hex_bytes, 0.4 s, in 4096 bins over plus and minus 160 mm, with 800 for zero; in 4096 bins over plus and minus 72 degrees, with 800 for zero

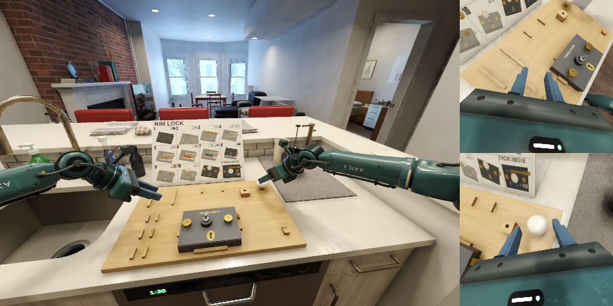R 149 357 552, -42 71 56, 80 0 60, 62. L -233 325 416, 59 69 42, 59 0 -81, 34. Base. Camera 1359, 0 41 91, 100 0 0

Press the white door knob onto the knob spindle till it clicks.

7A47EB93B8088057F4680800800800800800800B0B800800800
